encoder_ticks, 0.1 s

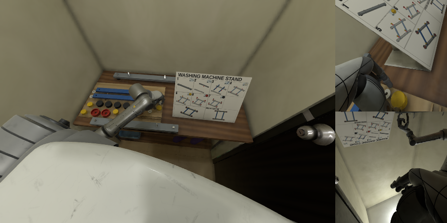R joints -58 13 -19 94 -10 101 -120, 80 -291 192, 44 -35 82, 51 85 9, 104, tips 9 -10 133, 25 112 135, 7 113 135, -11 113 131. L joints 1 29 -20 119 24 -71 8, 517 255 57, 0 0 -100, -92 40 0, 28, tips 14 -20 134, 17 -81 135, 7 -47 81, -11 -43 72. Torso joints 855. Base. Camera 114 27 719, 49 20 -85, 38 -93 0
1383,2191,1837,3114,1931,3193,680,104,9,-10,133,25,112,135,7,113,135,-11,113,131,2063,2379,1817,3405,2316,1244,2144,28,14,-20,134,17,-81,135,7,-47,81,-11,-43,72,855,0,0,2048

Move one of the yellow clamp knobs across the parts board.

1383,2191,1837,3114,1931,3194,680,104,9,-10,133,25,112,135,7,113,135,-11,113,131,2055,2370,1809,3375,2305,1278,2134,28,14,-20,135,17,-81,135,7,-47,81,-11,-43,72,855,0,0,2048
